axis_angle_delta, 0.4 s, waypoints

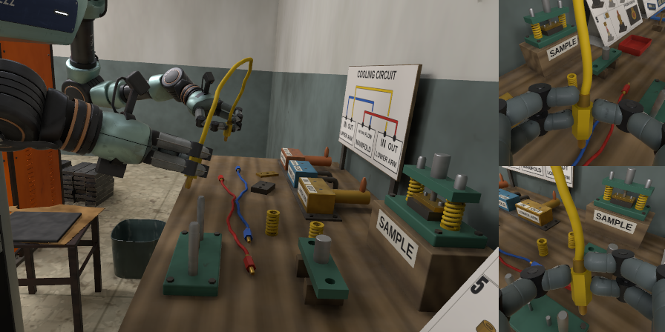R 474 -162 211, 72 61 -33, 67 -73 12, 10, tips 0 -16 129, 12 9 130, -12 13 129. L 462 156 212, 73 -60 -33, -66 -75 -10, 11, tips 0 16 129, 12 -10 130, -12 -13 130. Base. Camera 590 -625 339, -10 96 -26, 99 12 7

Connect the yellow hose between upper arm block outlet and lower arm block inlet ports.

right position: 1.1 1.6 0.6; rotation: 0.78 -0.43 -0.45 15.7; gripper: 0.0; thumb: 0.0 0.9 -0.5; index: 0.0 -0.6 -0.3; middle: 0.0 -0.7 -0.3
left position: 2.0 -1.5 0.7; rotation: -0.77 -0.48 0.41 15.2; gripper: 0.0; thumb: 0.0 -0.8 -0.4; index: 0.0 0.7 -0.3; middle: 0.0 0.7 -0.3
base: 0.0 0.0 0.0
